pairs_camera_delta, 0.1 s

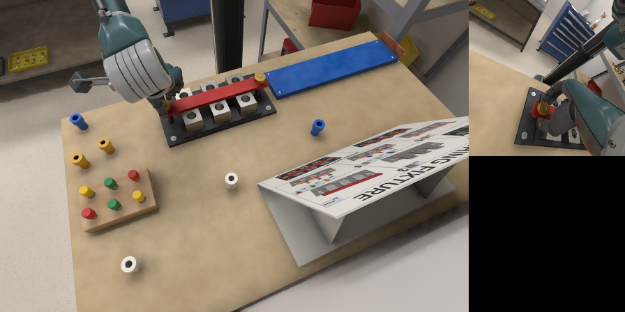R -165 -122 572, 1 46 89, -13 -88 46, 37, tips 15 21 124, 23 73 125, 7 73 125, -10 40 66, -21 39 60. Base. Camera 1386, 0 -46 -89

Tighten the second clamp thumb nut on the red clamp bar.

position x=-1 y=+0 z=+0 rotation rx=-0.1 ry=-0.3 rz=+0.2 grip=+1 thumb thumb_x=+0 thumb_y=+0 thumb_z=+0 index index_x=+0 index_y=+0 index_z=+0 middle middle_x=+0 middle_y=+0 middle_z=+0 ring ring_x=+0 ring_y=+0 ring_z=-1 little little_x=+0 little_y=+0 little_z=-1 | base forward=+0 left=+0 turn_left=+0.0
